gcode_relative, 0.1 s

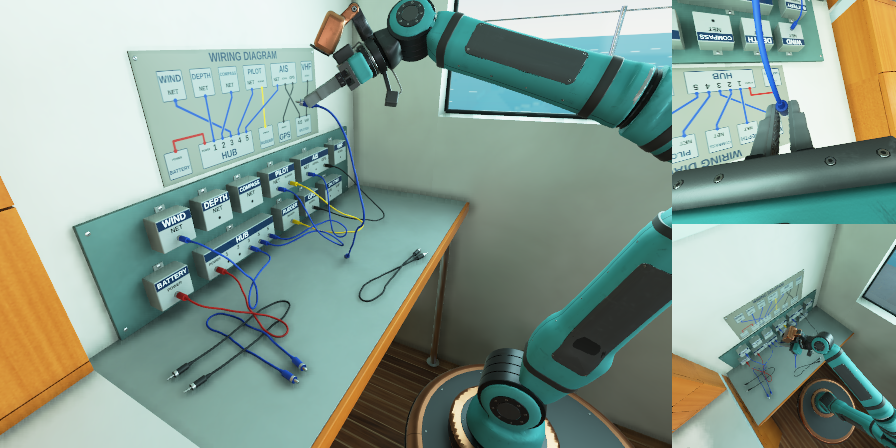R 518 100 451, 73 46 -50, -53 85 0, 12. Camera 107 696 531, 47 -76 -44, -86 -51 -4

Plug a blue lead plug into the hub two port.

G91 G1 X8.9 Y3.8 Z-23.9 A-0.7 B1.5 C-3.2 S0.1
